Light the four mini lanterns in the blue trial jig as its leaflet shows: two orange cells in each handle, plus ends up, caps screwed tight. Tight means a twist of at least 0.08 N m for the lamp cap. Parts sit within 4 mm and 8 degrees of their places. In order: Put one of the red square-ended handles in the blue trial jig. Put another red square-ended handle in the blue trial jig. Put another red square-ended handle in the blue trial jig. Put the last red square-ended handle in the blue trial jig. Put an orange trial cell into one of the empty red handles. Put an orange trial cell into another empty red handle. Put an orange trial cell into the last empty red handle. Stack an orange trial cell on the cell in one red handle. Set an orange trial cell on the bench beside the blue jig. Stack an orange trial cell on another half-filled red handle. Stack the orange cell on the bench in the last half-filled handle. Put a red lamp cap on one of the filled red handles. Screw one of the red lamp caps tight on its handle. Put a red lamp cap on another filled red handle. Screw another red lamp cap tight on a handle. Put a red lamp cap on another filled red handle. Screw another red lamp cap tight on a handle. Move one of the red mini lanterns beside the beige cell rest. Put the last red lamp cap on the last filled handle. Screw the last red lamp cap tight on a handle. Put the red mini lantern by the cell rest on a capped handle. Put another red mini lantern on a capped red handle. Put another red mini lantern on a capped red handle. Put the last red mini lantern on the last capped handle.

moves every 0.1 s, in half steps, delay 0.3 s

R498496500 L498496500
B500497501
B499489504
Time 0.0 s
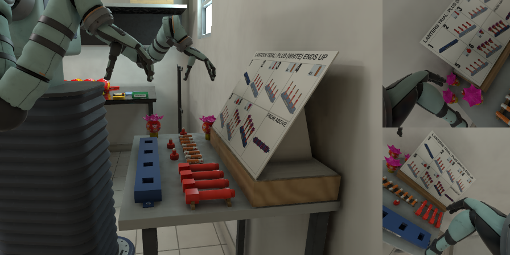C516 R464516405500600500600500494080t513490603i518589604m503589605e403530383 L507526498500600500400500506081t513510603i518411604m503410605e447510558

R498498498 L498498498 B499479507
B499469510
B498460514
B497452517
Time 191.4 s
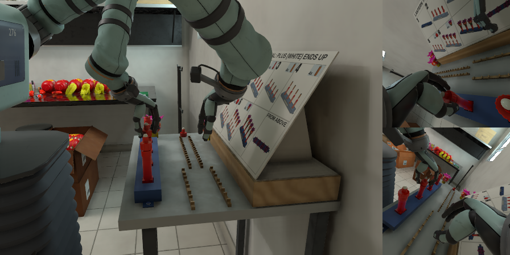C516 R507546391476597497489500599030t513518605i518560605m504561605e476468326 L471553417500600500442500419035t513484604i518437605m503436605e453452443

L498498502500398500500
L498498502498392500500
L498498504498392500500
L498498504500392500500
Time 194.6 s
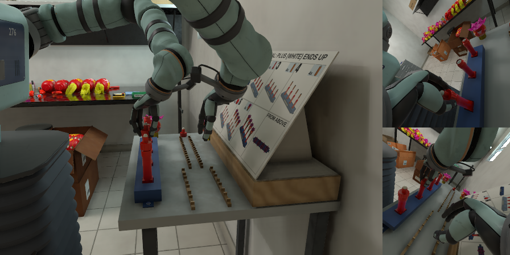C516 R507546391476597497489500599030t513518605i518560605m504561605e476468326 L471553417500600499581500441018t513475604i517444605m504446605e459470455

L498496500500574498500
L498496502500564498500
L498496502500558498500
L498496500500548500500
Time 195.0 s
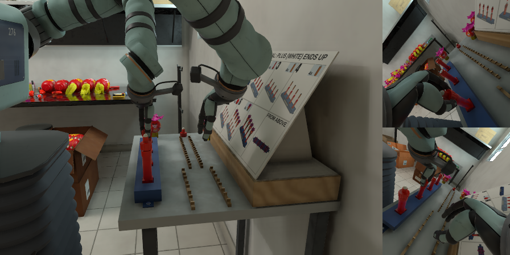C516 R507546391476597497489500599030t513518605i518560605m504561605e476468326 L471554417500600500519500402018t514475604i517444605m504446605e457462445

L498496500500538500500t497476490
L498496502500522500500
L498496502500508500500
Lt494477491i500518494
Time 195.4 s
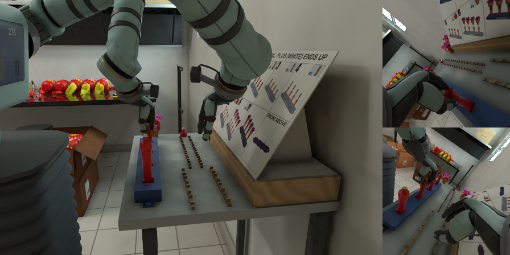C516 R507546391476597497489500599030t513518605i518560605m504561605e476468326 L471554417500600500475500403017t517475604i517444605m504448604e455457443

hold
Lt497481493i500515495m500504498
Lt498493498i500506499m500502499
Lt500501500i500499500m500499500
Lt500501500
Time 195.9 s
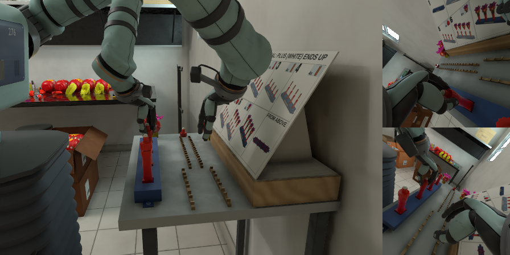C516 R507546391476597497489500599030t513518605i518560605m504561605e476468326 L471553417500600500465500406017t518475604i517444605m503448604e454456443

Lt499502500i500498500m501498500
Lt499502500i500498500m500497500
Lt499505500i500495500m500493500
Lt497508500i500493500m500489500
Lt496507501i500496500m500492501
